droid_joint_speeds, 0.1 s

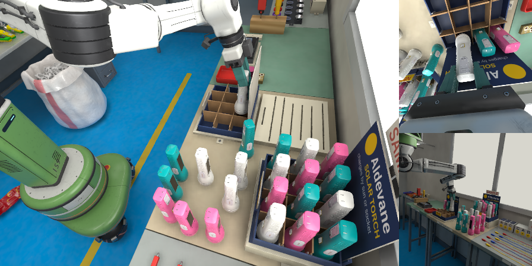R joints 49 90 -107 107 67 -72 86, 915 -64 194, 28 -12 -95, 37 93 -1, 38. Torso joints 511. Base. Camera 786 -618 630, -5 63 -78, 99 -6 -11

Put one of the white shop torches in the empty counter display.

[-0.01, 0.00, -0.03, -0.01, -0.02, 0.06, -0.01, 0.71, 0.009, 0.000, 0.000, 0.00]
